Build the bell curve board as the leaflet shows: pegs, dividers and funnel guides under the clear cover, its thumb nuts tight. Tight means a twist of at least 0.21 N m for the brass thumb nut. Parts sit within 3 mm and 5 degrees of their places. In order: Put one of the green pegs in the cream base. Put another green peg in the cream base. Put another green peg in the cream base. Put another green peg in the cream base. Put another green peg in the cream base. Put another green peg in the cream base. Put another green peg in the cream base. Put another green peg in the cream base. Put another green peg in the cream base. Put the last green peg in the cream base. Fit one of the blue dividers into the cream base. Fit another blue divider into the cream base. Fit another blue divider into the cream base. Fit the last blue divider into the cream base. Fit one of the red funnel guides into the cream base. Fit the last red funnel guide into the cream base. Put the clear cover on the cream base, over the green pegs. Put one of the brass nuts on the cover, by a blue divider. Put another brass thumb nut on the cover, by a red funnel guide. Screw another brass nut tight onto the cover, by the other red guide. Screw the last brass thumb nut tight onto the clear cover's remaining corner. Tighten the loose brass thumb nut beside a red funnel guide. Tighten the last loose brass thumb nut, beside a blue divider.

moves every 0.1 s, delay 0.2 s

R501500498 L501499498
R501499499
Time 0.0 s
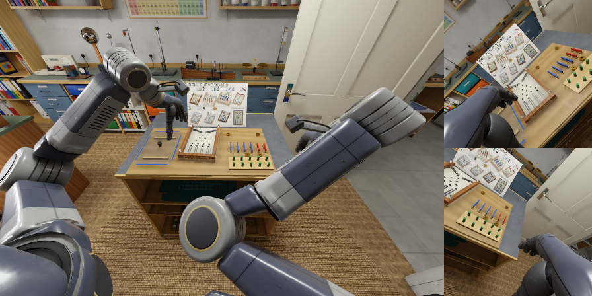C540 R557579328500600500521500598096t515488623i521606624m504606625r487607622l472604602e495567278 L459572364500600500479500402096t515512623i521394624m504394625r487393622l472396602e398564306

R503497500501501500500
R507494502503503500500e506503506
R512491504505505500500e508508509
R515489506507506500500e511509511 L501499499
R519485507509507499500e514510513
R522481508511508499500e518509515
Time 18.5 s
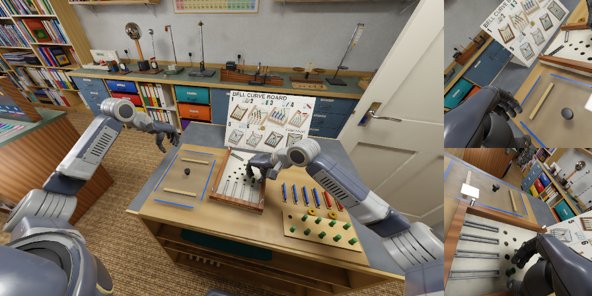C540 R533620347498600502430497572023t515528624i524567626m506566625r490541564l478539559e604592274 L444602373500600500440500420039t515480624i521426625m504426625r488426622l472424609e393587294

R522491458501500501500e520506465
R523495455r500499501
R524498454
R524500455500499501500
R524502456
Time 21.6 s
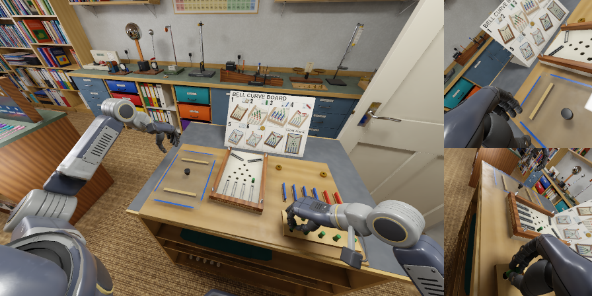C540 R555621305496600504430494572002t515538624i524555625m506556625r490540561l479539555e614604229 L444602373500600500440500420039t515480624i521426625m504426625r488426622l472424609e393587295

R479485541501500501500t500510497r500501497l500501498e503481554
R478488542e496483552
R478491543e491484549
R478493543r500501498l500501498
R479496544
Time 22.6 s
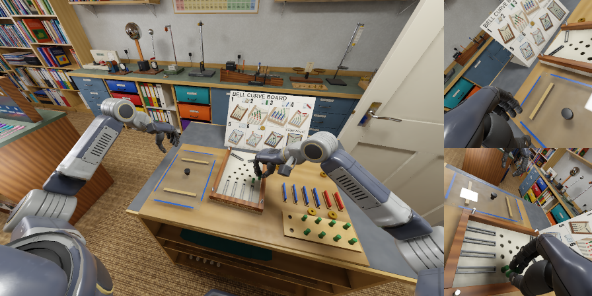C540 R533613349495600504430494571002t515538624i524554626m506556625r490542556l478542551e603589278 L444602373500600500440500420039t515480624i521426625m504426625r488426622l472424609e393587294

R497517510
R500514503
R501508499
hold
hold
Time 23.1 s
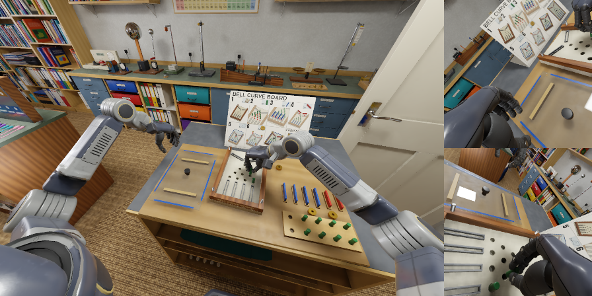C540 R529621358496600504430494571002t515538624i524554626m506556625r490543556l478542551e599591280 L444602373500600500440500420039t515480624i521426625m504426625r488426622l472424609e393587294

hold
hold
R500501498501500498500
R500502497501500496500
R500503498501500497500
R500504500
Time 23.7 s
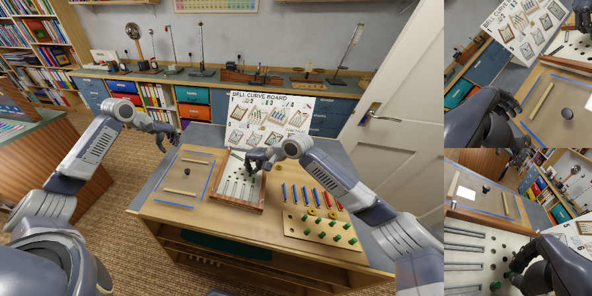C540 R529622357498600505430495571002t515538624i524554626m506556625r490543556l478542551e599591280 L444602373500600500440500420039t515480624i521426625m504426625r488426622l472424609e393587294

R500505500
R501504499
R501504498
R501505499
R501505499
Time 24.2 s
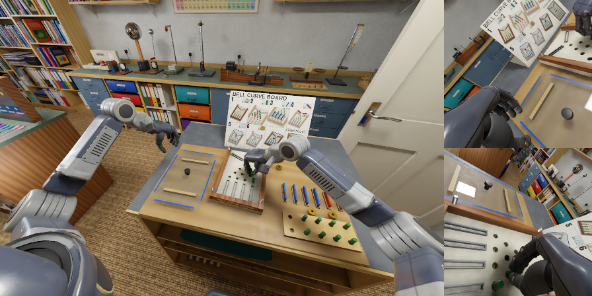C540 R529624357500600506430496571002t515538624i524554626m506556625r490543556l478542551e599592280 L444602373500600500440500420039t515480624i521426625m504426625r488426622l472424609e393587294

R501504499
R501502499
hold
R500500499
hold
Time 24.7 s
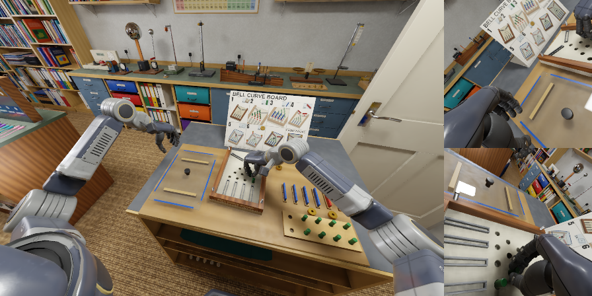C540 R529626357499600506430496571002t515538624i524554626m506556625r490543556l478542551e599593280 L444602373500600500440500420039t515480624i521426625m504426625r488426622l472424609e393587294

Rt500508497i499495498m500495497
Rt500503499i500498499m500498499
R501499499t500499500i500501500m500501500
Rt500498500i500503500m500502500
Rt500497500i500504500m500503500
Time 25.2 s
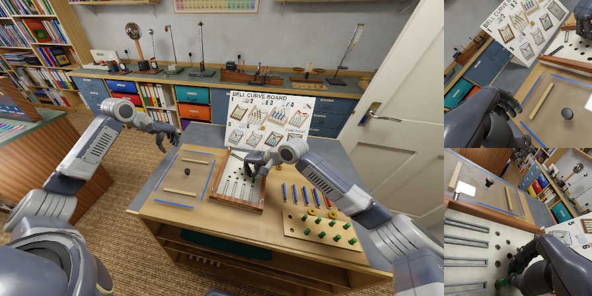C540 R529626358499600506430496571003t515537624i524554625m506556625r490543556l478542551e599593280 L444602373500600500440500420039t515480624i521426625m504426625r488426622l472424609e393587294

Rt500496500i500504500m500504500
Rt500491500i499510500m500509500r500499502l500500502
Rt500494500r500498506l501498505
Rt500496500r500499505l501497505
Ri500502500r500499503l501498505
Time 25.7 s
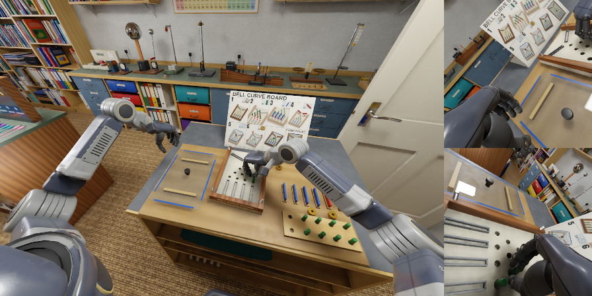C540 R529626358500600506430496571019t515530624i524563625m506564625r490542557l478542552e599593280 L444602373500600500440500420039t515480624i521426625m504426625r488426622l472424609e393587294

R500498498r500498503l500500503
R500492498r500498503l500500502
R502485497r500499503l500500502
R508481490e509491497
R517481481e516492489
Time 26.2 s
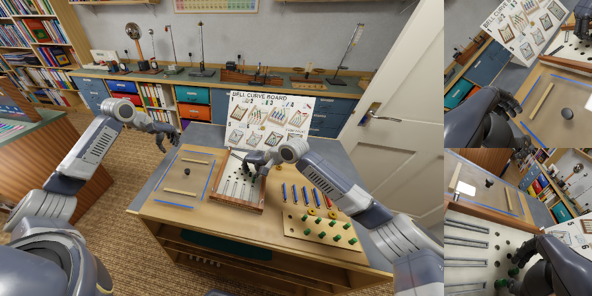C540 R529624357499600506430496572024t515528624i524567625m506567625r490539564l478540558e599591280 L444602373500600500440500420039t515480624i521426625m504426625r488426622l472424609e393587294

R526484470499500501500r500501501
R532488463
R535492459
R537495457500500501500e522510455
R537498457499500502500e519510451
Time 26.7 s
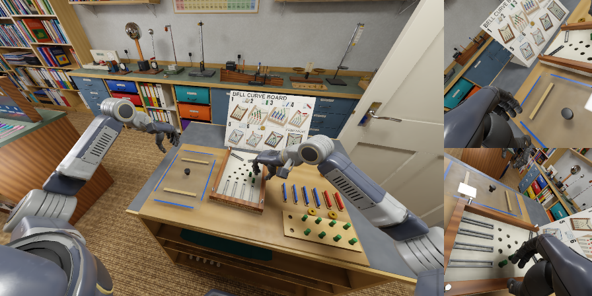C540 R541616344499600506430495572024t515528624i524567625m506567625r490540565l478539560e610592266 L444602373500600500440500420039t515480624i521426625m504426625r488426622l472424609e393587294

R537501457
R536504458
R535507459499499501500
R530511465
R523514472e495511462
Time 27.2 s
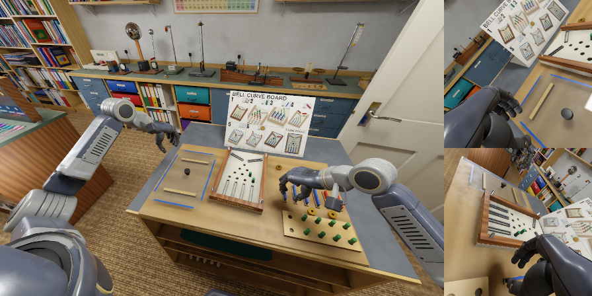C540 R561616321497600506431494572024t515528624i524567625m506567625r490540566l478539560e616600237 L444602373500600500440500420039t515480624i521426625m504426625r488426622l472424609e393587294

R514515483
R506514492499500500500
R502509498
R500503499
R500500499
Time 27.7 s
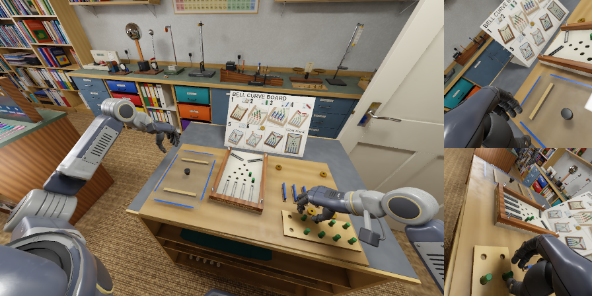C540 R569623311496600505430494571024t515528624i524567625m506567625r490540566l478539560e613605225 L444602373500600500440500420039t515480624i521426625m504426625r488426622l472424609e393587295

hold
R500500499t500503500i500497500m500496500
R500503499t500504500i500495500m500495500
R501507500t500504500i500495500m500495500
R501508500t500504500i500495500m500495500
R500507499t500503500i500495500m500495500
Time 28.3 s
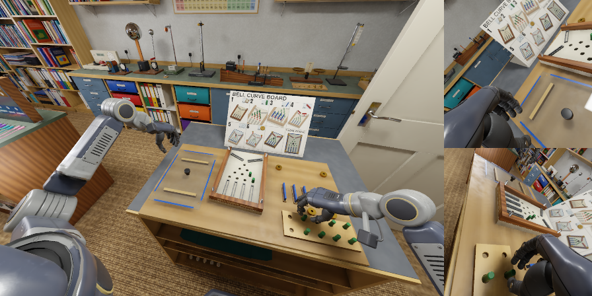C540 R569624311496600504430494571018t515530624i524563625m506563626r490540566l478539560e612606225 L444602373500600500440500420039t515480624i521426625m504426625r488426622l472424609e393587295

R500504499t500503500i500495500m500495500
R500501499t500504500i500494500m500495500
R500500499t500504500i500494500m500495500
Rt500499500i500494499m500494499
Rt500503499i499498499m500498499
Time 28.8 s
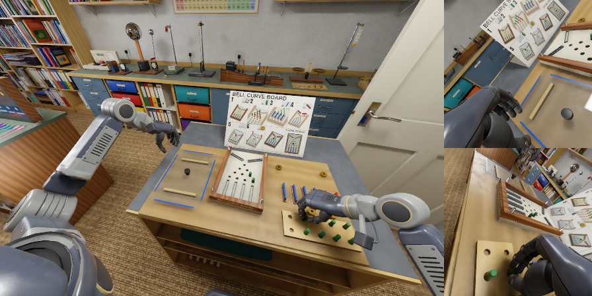C540 R569627311496600504430494572006t515535624i524556626m506556626r490540566l478539560e612607224 L444602373500600500440500420039t515480624i521426625m504426625r488426622l472424609e393587295

Rt501509497i499498498m500498498r500500498l501500498
R500494499t502514495i499498498m500498497r500500497
R499486499t501512496i499496498m500496497l501500497
R494481504t501510497i499494498m500494497r500500497
R487480511i498493498r500500497l500500498
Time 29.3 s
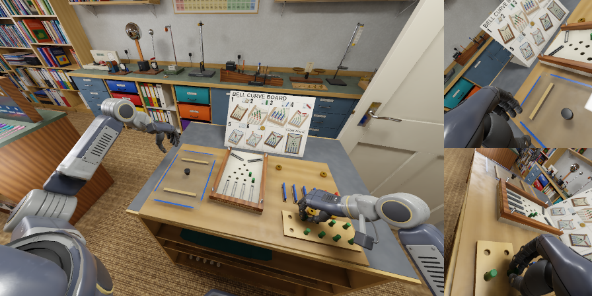C540 R569625311496600504430494572003t516537623i524555625m506555625r491540563l479540558e612606225 L444602373500600500440500420039t515480624i521426625m504426625r488426622l472424609e393587295

R478481519l500500498e510484534
R470482526i498494498r499500497l500500498e508482543
R465485530e502484549
R463488531r500501497l500501498e496486549
R462490531e491486549
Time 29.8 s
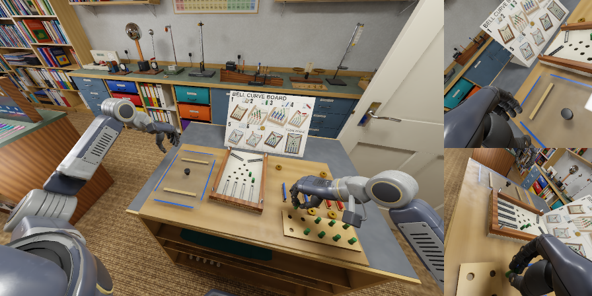C540 R558615321496600504430494571003t515537624i524554625m506555625r490540559l479540554e616597245 L444602373500600500440500420039t515480624i521426625m504426625r488426622l472424609e393587295

R463492531e487488546
R463496531t500510497r499501499l500501498e484489543
R463499531e480490541
R464503530e477493537
R466507528i499495498r500502499e476496531
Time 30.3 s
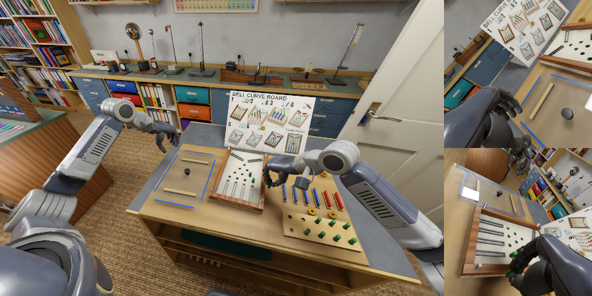C540 R538612339496600504430495571003t515537624i524554625m506555625r490541557l478541552e609590270 L444602373500600500440500420039t515480624i521426625m504426625r488426622l472424609e393587294

R474513523e480500522
R482518516
R491517508
R498513502
R501508499
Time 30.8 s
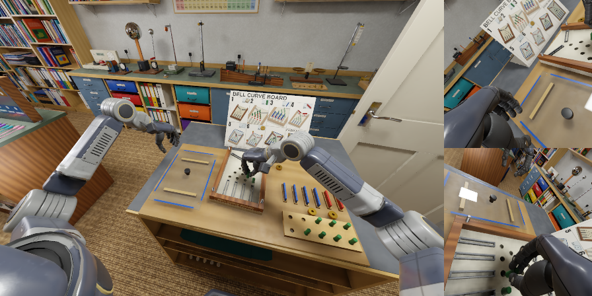C540 R523618351496600504430495571003t515537624i524554625m506555625r490543556l478541551e599590281 L444602373500600500440500420039t515480624i521426625m504426625r488426622l472424609e393587294

R501503498
hold
hold
hold
R500500498498500498500
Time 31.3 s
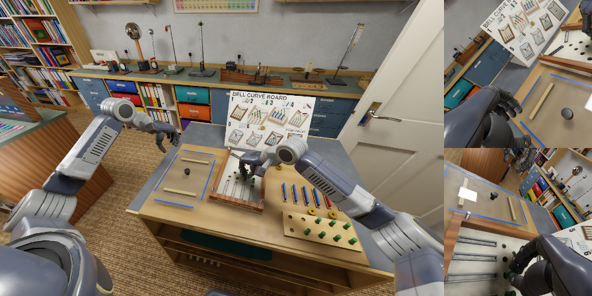C540 R523621352496600504430494571003t515537624i524554625m506555625r490543556l478541551e599592280 L444602373500600500440500420039t515480624i521426625m504426625r488426622l472424609e393587294

R500501498496500496500
R500502500497500496500
R500504501
R500504500
R501504499
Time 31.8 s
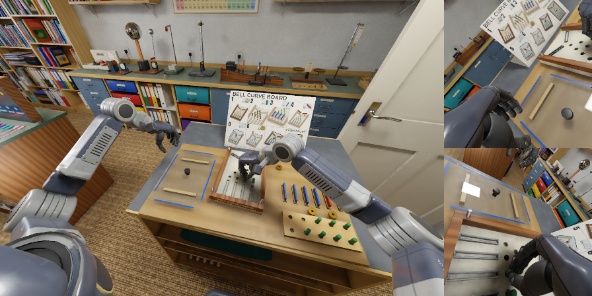C540 R523622352501600500430500572003t515537624i524554625m506555625r490543556l478541551e597589283 L444602373500600500440500420039t515480624i521426625m504426625r488426622l472424609e393587294

R501504498
R501505498
R501505498
R501505498
R501503499
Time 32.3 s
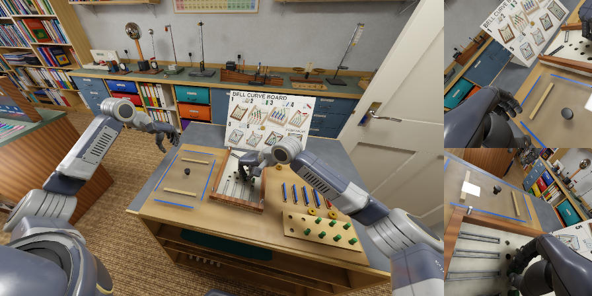C540 R523625352501600500430500572003t515537624i524554625m506555625r490543556l478541551e597591282 L444602373500600500440500420039t515480624i521426625m504426625r488426622l472424609e393587294

hold
hold
Rt500508497m500495498
Rt500503499i499498499m500498499
R501499498t500499500i500501500m500501500
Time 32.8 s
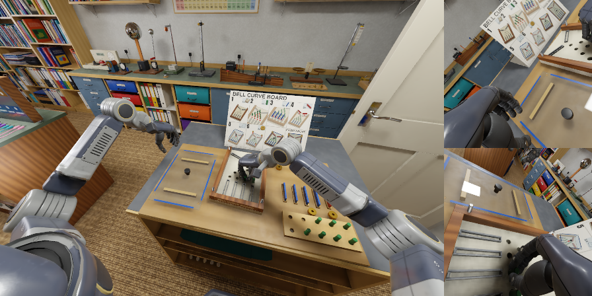C540 R523626352501600500430500572003t515537624i524554625m506555625r490543556l478541551e597592282 L444602373500600500440500420039t515480624i521426625m504426625r488426622l472424609e393587294

Rt500498500i500502500m500502500
Rt500497500i500503500m500503500
Rt500496500i500504500m500504500
Rt500493500i501510500m500510500r500498504l500500502
Ri500509500m500508500r500499503l500499503
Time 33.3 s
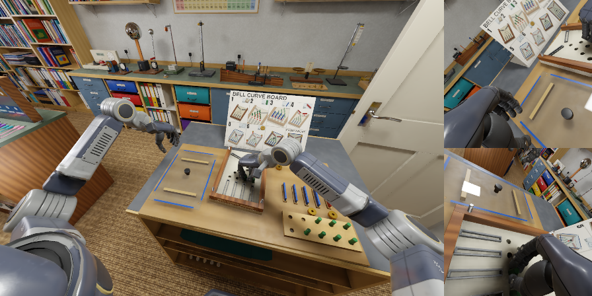C540 R523626352501600500430500572010t515533624i524558625m506559625r490543556l478541551e597592282 L444602373500600500440500420039t515480624i521426625m504426625r488426622l472424609e393587294

Ri499506500r500498507l501498506
hold
R500499499r500500504l500500503
R500493499r500500502l500500502
R501486498t500500501r500500502l500500502
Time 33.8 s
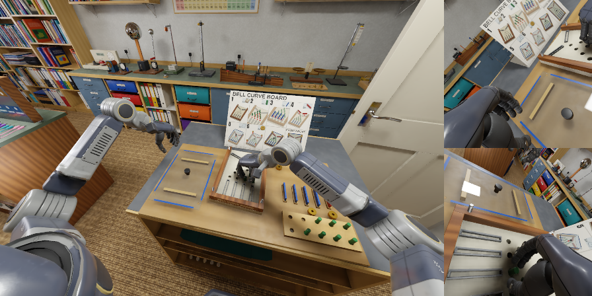C540 R523626352501600500430500572024t515528624i523567625m506567625r490541563l479540557e597592282 L444602373500600500440500420039t515480624i521426625m504426625r488426622l472424609e393587294

R506481492e508491498
R513481484501500501500e514493491
R522483474r500499501e521499480
R530486466e525504470
R534490461500500501500e526508462
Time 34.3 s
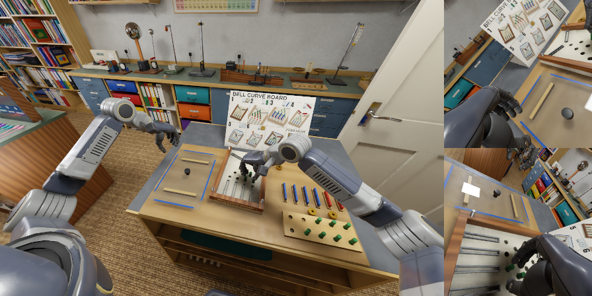C540 R528617345500600501430499572024t515528625i523567625m506567625r490541566l478540559e603589277 L444602373500600500440500420039t515480624i521426625m504426625r488426622l472424609e393587294

R534494459501500502500e524511457
R534497458e521512453
R535499459e517512451
R535501459500500501500e512513448
R535503458e507514444
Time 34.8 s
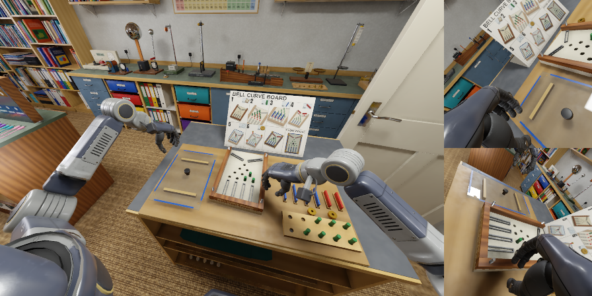C540 R546614325498600503431496572024t515528625i523567625m506567625r490540566l478540559e615595253 L444602373500600500440500420039t515480624i521426625m504426625r488426622l472424609e393587294

R534505459500499501500e501515443
R533508461500499501500e494515444
R528512467e490515450
R521515474
R513516484500500500500
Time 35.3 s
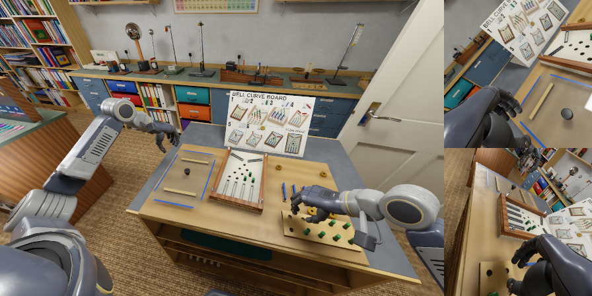C540 R564617305496600505431494572024t515528625i523567625m506567625r490540566l478540559e614603223 L444602373500600500440500420039t515480624i521426625m504426625r488426622l472424609e393587295

R505514493
R501508497
R500503499
hold
hold
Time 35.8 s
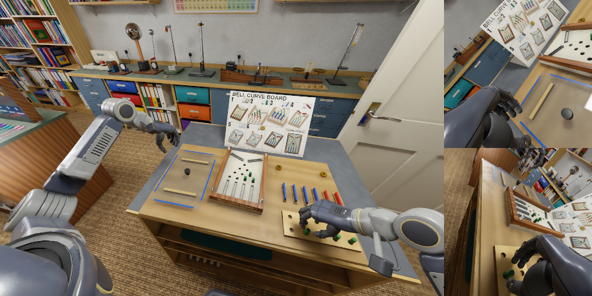C540 R567623300496600505430494572024t515528625i523567625m506567625r490540566l478540559e610607215 L444602373500600500440500420039t515480624i521426625m504426625r488426622l472424609e393587295

R500503498t500503500i500498500m500497500
R500507498t500506500i500495500m500495500
R500509499m500495500
R500507499t500506500i500495500m500495500
R500504499t500505500i500495500m500495500
Rt500505500i500495500m500495500
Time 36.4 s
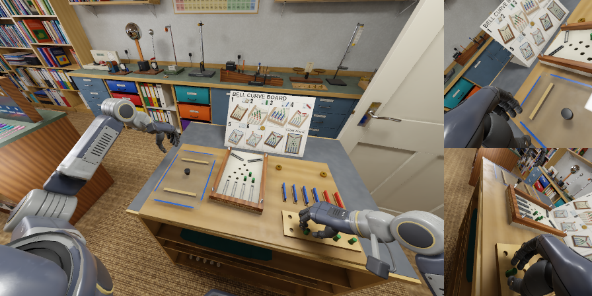C540 R567626300496600505431494572014t515533625i523562625m506562625r490540566l478540559e608609214 L444602373500600500440500420039t515480624i521426625m504426625r488426622l472424609e393587295

Rt500506500i500495500m500495500
Rt500501500i500494500m500499500
Rt500505498i500498499m500498499
R500499499t501509496i499497498m500496497r500501498l501500499
R500493499t501513496i499497498m499495498r500500497l501500497
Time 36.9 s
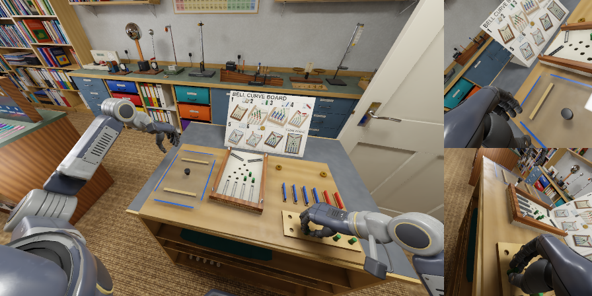C540 R567627300496600505431494572005t515536626i524556626m507557626r490540566l478540559e608609214 L444602373500600500440500420039t515480624i521426625m504426625r488426622l472424609e393587295

R499485501t501509497m499496498r500500497
R495480508r500500497
R489478517r500500497l500500498
R483480528i499495498r500500497l500500498e518481544
R477482536r500500497l500501498e515479553
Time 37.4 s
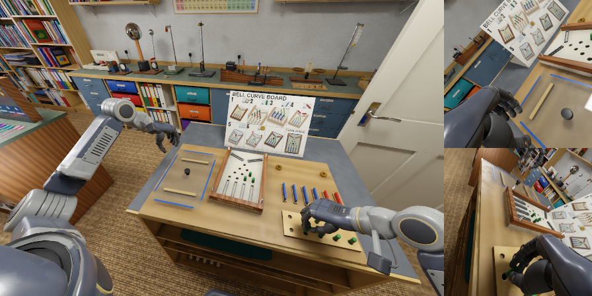C540 R566620303496600505431494572003t515539624i524558626m506556625r490540562l479540556e613605222 L444602373500600500440500420039t515480624i521426625m504426625r488426622l472424609e393587295

R474485541t501508497i498494498r500501497l500501498e508481557
R473488542t501510497m500496498l500501498e501483556
R473491542i498493498r500501498l500501498e495484553
R473493543l500501498
R474495543r500501498
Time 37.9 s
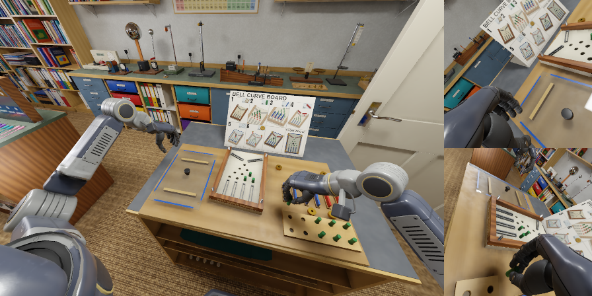C540 R553612324496600504430495571002t515539624i524558626m506556625r490541558l478541553e616594251 L444602373500600500440500420039t515480624i521426625m504426625r488426622l472424609e393587294

R474497543
R474499543
R474502543r499502499e477488538
R475506542e475490534
R477511539e473494530
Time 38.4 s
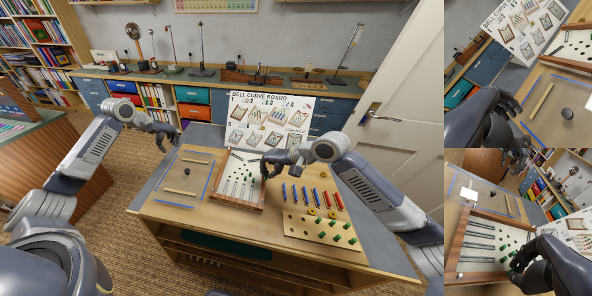C540 R538610348496600504430494571002t515539624i524557626m506556625r490542556l478542551e606587276 L444602373500600500440500420039t515480624i521426625m504426625r488426622l472424609e393587294

R482516531e476500522
R488519522e482504513
R495518512e490506505
R499515504
R501508499
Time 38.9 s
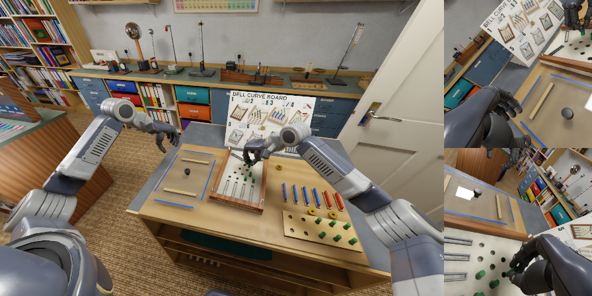C540 R527618365496600504430494572002t515539624i524557626m506556625r490543556l478542551e595586286 L444602373500600500440500420039t515480624i521426625m504426625r488426622l472424609e393587294

R502502498
R502500499
hold
hold
R502501497498500501500
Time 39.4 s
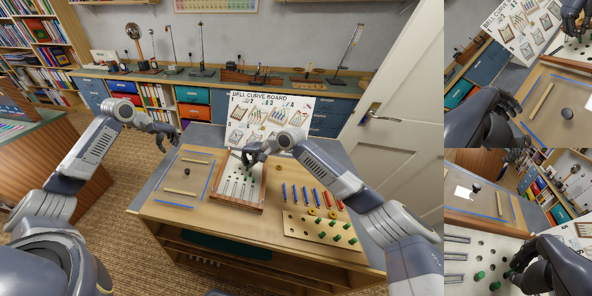C540 R527621366496600504430494572002t515539624i524557626m506556625r490543556l478542551e595588286 L444602373500600500440500420039t515480624i521426625m504426625r488426622l472424609e393587294

R502502497497500501500
R502503499
R501504500
R500504500
R500504499
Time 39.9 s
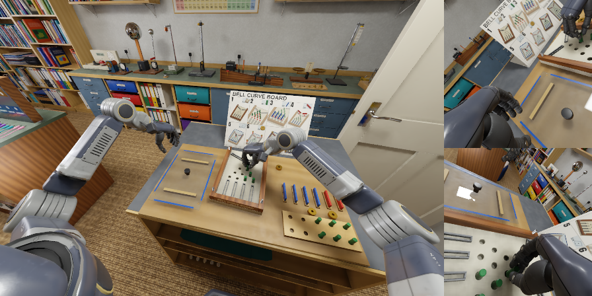C540 R527622366495600502431495572002t515539624i524557626m506556625r490543556l478542551e594588286 L444602373500600500440500420039t515480624i521426625m504426625r488426622l472424609e393587294

R501505498t500510497i498492497m501497499
R501505498
R501504499
R501504499
R500503498
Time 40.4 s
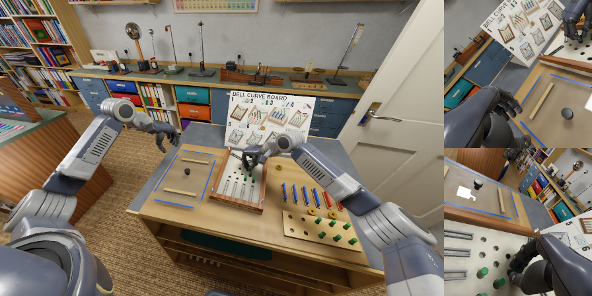C540 R527625366495600502430495572003t515539624i523557625m506556625r490543556l478542551e594590285 L444602373500600500440500420039t515480624i521426625m504426625r488426622l472424609e393587294

hold
hold
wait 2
Rt501505498i499496498m500498499
R501499499t500501500i500499500m500499500
Rt500499500i500502500m500502500
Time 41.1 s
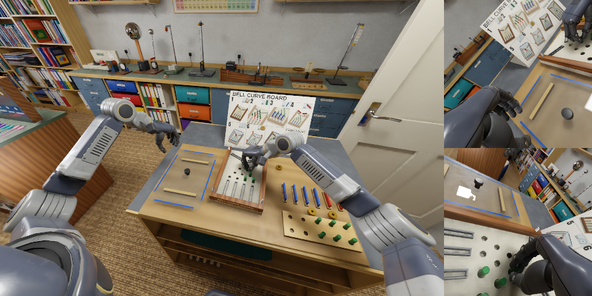C540 R527626366495600502430495572003t515539624i523557625m506556625r490543556l478542551e594590285 L444602373500600500440500420039t515480624i521426625m504426625r488426622l472424609e393587294

Rt500497500i500503500m500503500
Rt500496500i499504500m500505500
Rt500491500i500507500m500508500r500499502l500499501
Rt500491500m500507500r501496503l500500503
Rr500499505l500499503
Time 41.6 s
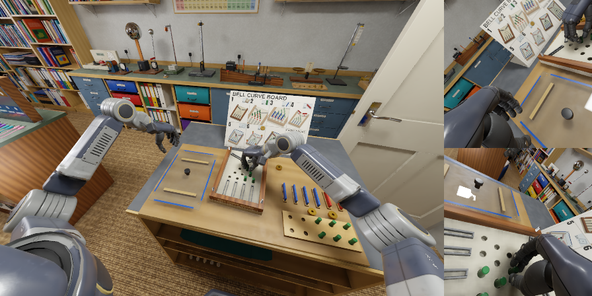C540 R527626366495600502430495572011t515535625i523561626m506560625r490543556l478542551e594590285 L444602373500600500440500420039t515480624i521426625m504426625r488426622l472424609e393587294

Rr500499504l501498506
Rr500501505
R500495499r500499505l500500503
R500488498l500500502
R504482494r500500502
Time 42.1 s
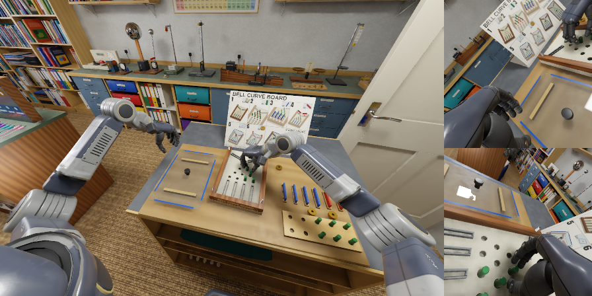C540 R527626366495600502430496572024t515527625i524567626m506566625r490541563l479539558e594590285 L444602373500600500440500420039t515480624i521426625m504426625r488426622l472424609e393587294

R511480488r500500501
R519481479e519495487
R528484470l501500501e526499477
R534488464e528503470
R535491462500500500500
